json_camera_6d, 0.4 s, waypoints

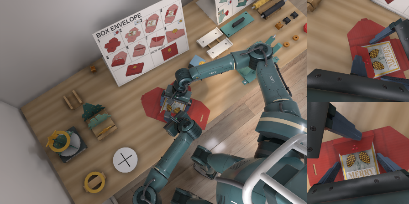R 98 25 1076, -12 60 79, -94 -33 10, 110. L 64 80 1047, -40 -13 91, 71 -67 22, 0. Base. Camera 1871, 0 -30 -96
{"right": {"position": [0.098, 0.025, 1.076], "rotation": [-0.320, 0.733, -0.600, -0.940, -0.326, 0.103], "gripper": 0.110}, "left": {"position": [0.064, 0.080, 1.047], "rotation": [-0.583, -0.728, -0.361, 0.705, -0.674, 0.220], "gripper": 0.000}, "base": [0.000, 0.000, 0.000]}

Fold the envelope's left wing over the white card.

{"right": {"position": [0.102, 0.008, 1.056], "rotation": [-0.326, 0.731, -0.599, -0.939, -0.327, 0.112], "gripper": 0.110}, "left": {"position": [0.064, 0.080, 1.050], "rotation": [-0.584, -0.728, -0.359, 0.706, -0.674, 0.218], "gripper": 0.000}, "base": [0.000, 0.000, 0.000]}
